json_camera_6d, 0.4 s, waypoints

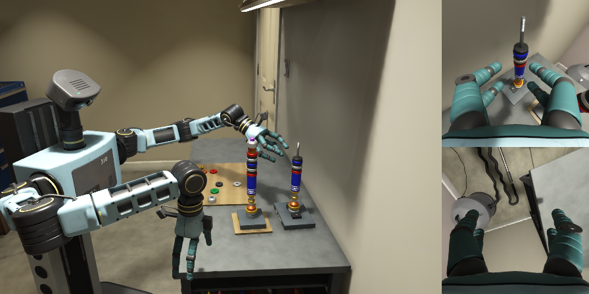R -70 275 813, 2 93 36, 31 -35 88, 112, tips 19 -66 131, 19 66 131, -19 66 131, -19 -66 131. L 201 19 1118, 72 62 -31, -59 31 -74, 42, tips 19 29 131, 19 -29 131, -19 -29 131, -19 29 131. Base. Camera 658, -2 -93 -36
{"right": {"position": [-0.070, 0.275, 0.813], "rotation": [-0.951, -0.097, 0.295, 0.310, -0.351, 0.884], "gripper": 0.112, "thumb": [0.019, -0.066, 0.131], "index": [0.019, 0.066, 0.131], "middle": [-0.019, 0.066, 0.131], "ring": [-0.019, -0.066, 0.131]}, "left": {"position": [0.201, 0.019, 1.118], "rotation": [0.360, -0.722, -0.591, -0.590, 0.315, -0.744], "gripper": 0.042, "thumb": [0.019, 0.029, 0.131], "index": [0.019, -0.029, 0.131], "middle": [-0.019, -0.029, 0.131], "ring": [-0.019, 0.029, 0.131]}, "base": [0.000, 0.000, 0.000]}

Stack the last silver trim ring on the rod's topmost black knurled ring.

{"right": {"position": [-0.069, 0.275, 0.813], "rotation": [-0.951, -0.097, 0.295, 0.310, -0.351, 0.883], "gripper": 0.112, "thumb": [0.019, -0.066, 0.131], "index": [0.019, 0.066, 0.131], "middle": [-0.019, 0.066, 0.131], "ring": [-0.019, -0.066, 0.131]}, "left": {"position": [0.121, 0.075, 1.259], "rotation": [0.356, -0.776, -0.521, -0.463, 0.338, -0.819], "gripper": 0.043, "thumb": [0.019, 0.029, 0.131], "index": [0.019, -0.029, 0.131], "middle": [-0.019, -0.030, 0.131], "ring": [-0.019, 0.029, 0.131]}, "base": [0.000, 0.000, 0.000]}
